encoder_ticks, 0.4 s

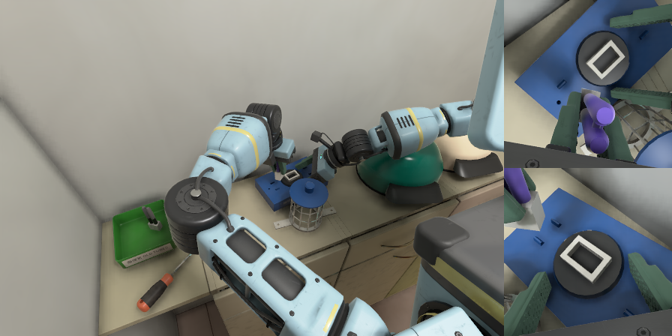R joints 109 12 -110 83 -107 26 26, 577 95 54, 38 61 -69, 85 -53 0, 80. L joints 115 34 -98 82 103 -74 -1, 573 164 116, 5 -23 -97, -73 -67 12, 16. Torso joints 468. Base. Camera 56 400 690, 68 -20 -71, -34 -94 -6
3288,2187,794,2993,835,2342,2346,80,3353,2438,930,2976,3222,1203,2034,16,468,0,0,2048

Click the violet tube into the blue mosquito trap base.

3287,2186,793,2991,838,2344,2344,80,3293,2399,980,2930,3233,1256,1676,10,468,0,0,2048
